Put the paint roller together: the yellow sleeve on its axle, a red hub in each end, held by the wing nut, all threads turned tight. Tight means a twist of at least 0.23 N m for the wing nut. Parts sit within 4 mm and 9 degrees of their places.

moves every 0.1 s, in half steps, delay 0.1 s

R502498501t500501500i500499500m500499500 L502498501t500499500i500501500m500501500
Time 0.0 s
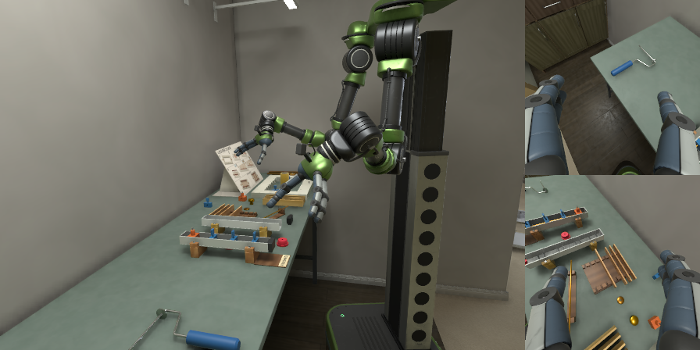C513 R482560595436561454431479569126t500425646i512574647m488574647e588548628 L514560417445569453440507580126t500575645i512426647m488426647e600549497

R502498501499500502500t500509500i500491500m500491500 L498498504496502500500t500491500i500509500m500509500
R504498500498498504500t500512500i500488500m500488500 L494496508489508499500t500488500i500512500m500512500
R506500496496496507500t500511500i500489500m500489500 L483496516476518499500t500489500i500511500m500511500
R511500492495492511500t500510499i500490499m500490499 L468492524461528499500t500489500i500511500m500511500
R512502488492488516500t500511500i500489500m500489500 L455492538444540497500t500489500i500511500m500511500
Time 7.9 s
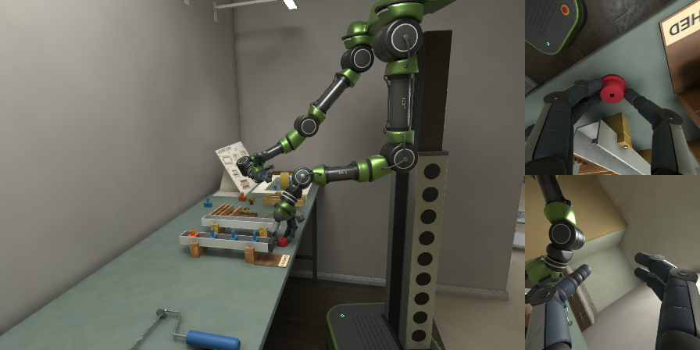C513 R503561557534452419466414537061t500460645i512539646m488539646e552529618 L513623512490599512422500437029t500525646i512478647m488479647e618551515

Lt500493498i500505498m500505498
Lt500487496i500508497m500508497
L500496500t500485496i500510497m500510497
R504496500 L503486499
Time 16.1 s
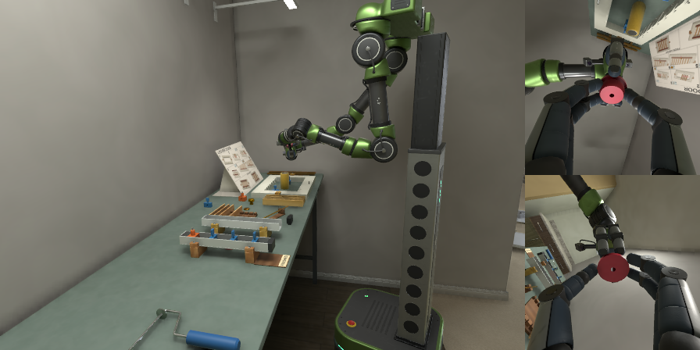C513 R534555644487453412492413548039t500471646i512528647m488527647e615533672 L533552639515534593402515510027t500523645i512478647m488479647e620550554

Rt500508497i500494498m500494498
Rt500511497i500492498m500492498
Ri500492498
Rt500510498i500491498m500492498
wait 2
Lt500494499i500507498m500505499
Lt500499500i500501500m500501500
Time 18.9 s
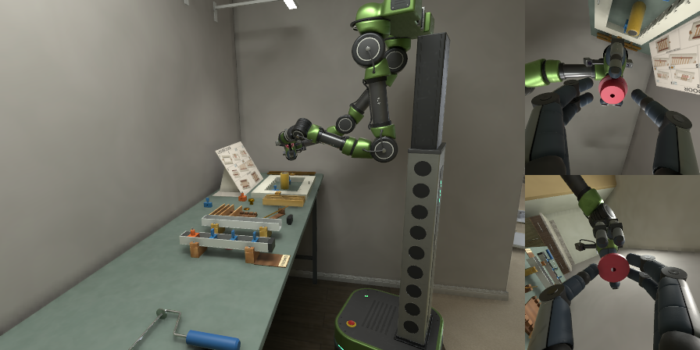C513 R534555644487453412492413548036t500473645i512527646m488526646e615533672 L533552639515534593402515510054t500536645i512465647m488465646e621550554

R505516536509498500500 L500486478
R503520548521498499500 L499482470
R501524556536498500500 L495478460
R500522560547498499500 L495478455497498501500t500504500i500496499m500496500
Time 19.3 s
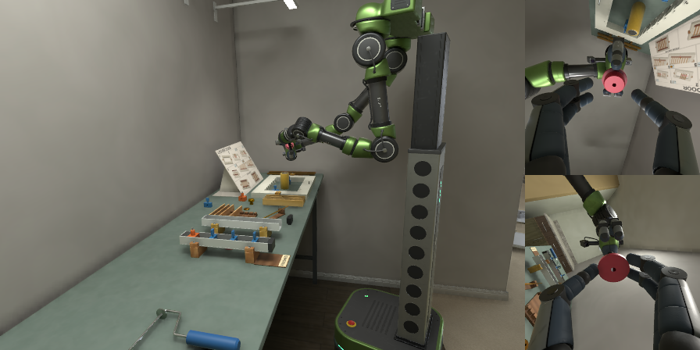C513 R534557649488457410491411544036t500473645i512527646m488526646e612530675 L533550636515534593402515510054t500536645i512465647m488465646e621550555

R500522560556496499500 L491490464491496500500t500512500i500488499m500488500
R498522559561496499500 L486506478487492500500
R497520556562496497500 L483524498480488499500i500491500
R495520555562496497500 L480536513476484499500m500496500
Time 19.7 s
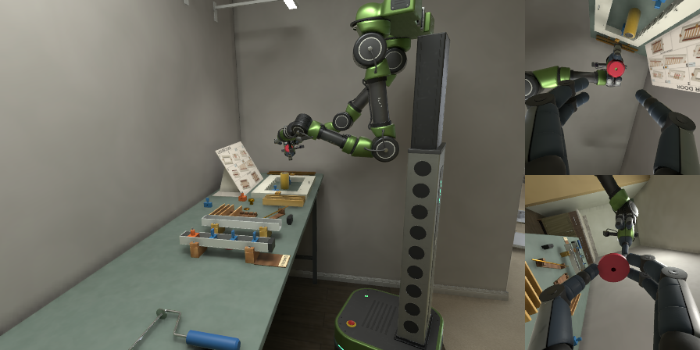C513 R534562660490489401490401512036t500473645i512527646m488526646e613529680 L531549630512538592401516507073t500546646i512455646m488455646e621550556

R496518554562496497500 L480544523473482500500
R497518552563496500500 L479548525473482500500
R498518550563496500500 L481548526471482499500
R497518547563496500500 L481548526471482499500
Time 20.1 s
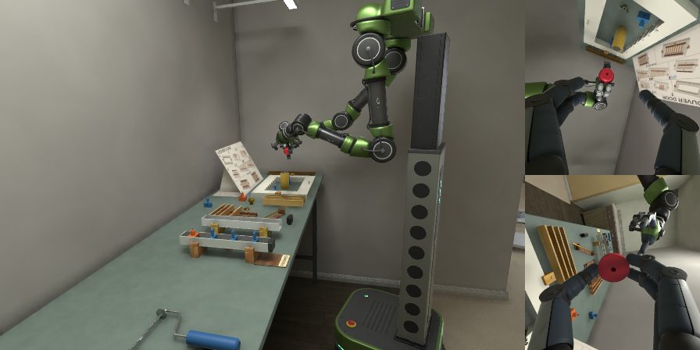C513 R533566668492519402488402482036t500473645i512527646m488526646e612529680 L527555633505549587401516496077t500548645i512453647m488453646e619550555

R497518547563496498500 L480548528470482501500
R497518547562496497500 L480548528472482502500
R497518547562496497500 L478548527473482500500
R496518545561496499500 L480548528473482500500
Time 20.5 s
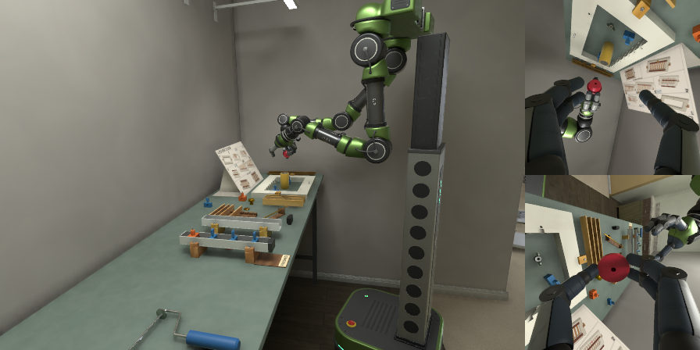C513 R532570676494552415488415449036t500473645i512527646m488526646e612529678 L523564638497563578402515484077t500548645i512453647m488453646e614551555

R498518546563496500500 L480548528471482499500
R498520546563496500500 L480548528471484499500
R497522547563496498500 L480548528471482499500
R497522547563496498500 L480548528471482499500
